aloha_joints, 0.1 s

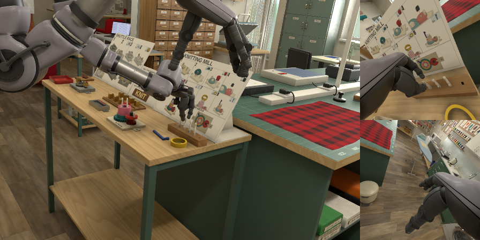R joints 5 3 135 3 -102 3, 429 -279 389, 1 0 -100, 100 -1 1, 96, tips 15 -12 123, 26 105 124, 5 106 125, -16 106 122, -40 102 103. L joints 9 -2 57 -52 -49 83, 503 335 80, 7 11 -99, -59 -80 -13, 5, tips 15 -32 124, 22 -61 126, 5 -44 74, -11 -40 66, -27 -38 59. Torso joints 742. Base. Camera 302 -865 496, 14 93 -33, 99 -12 9
[0.164, -0.043, 0.989, -0.908, -0.860, 1.446, 0.05, 0.015, -0.032, 0.124, 0.022, -0.061, 0.126, 0.005, -0.044, 0.074, -0.011, -0.040, 0.066, -0.027, -0.038, 0.059, 0.082, 0.057, 2.359, 0.046, -1.784, 0.045, 1.00, 0.015, -0.012, 0.123, 0.026, 0.105, 0.124, 0.005, 0.106, 0.125, -0.016, 0.106, 0.122, -0.040, 0.102, 0.103, 0.742, 0.000, 0.000, 0.000]

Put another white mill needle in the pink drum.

[0.167, -0.042, 0.972, -0.915, -0.852, 1.459, 0.05, 0.015, -0.033, 0.124, 0.021, -0.061, 0.126, 0.005, -0.044, 0.074, -0.011, -0.040, 0.066, -0.027, -0.038, 0.059, 0.082, 0.057, 2.359, 0.046, -1.784, 0.045, 1.00, 0.015, -0.012, 0.123, 0.026, 0.105, 0.124, 0.005, 0.106, 0.125, -0.016, 0.106, 0.122, -0.040, 0.102, 0.103, 0.742, 0.000, 0.000, 0.000]
